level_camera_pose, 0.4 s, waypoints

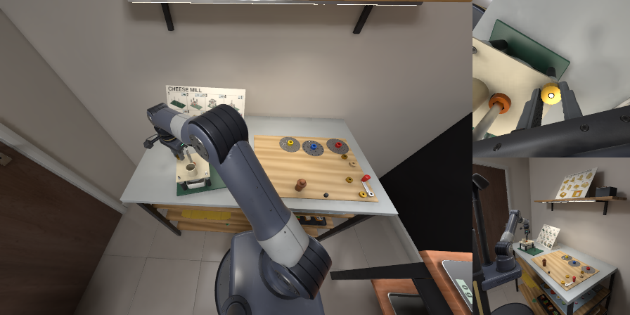R -260 561 452, 0 100 0, -85 0 53, 27. Base. Camera 679, 0 79 62, 100 0 0
R435640363500600500415500553027 B500500500

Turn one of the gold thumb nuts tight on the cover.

R435640363500600500415500552044
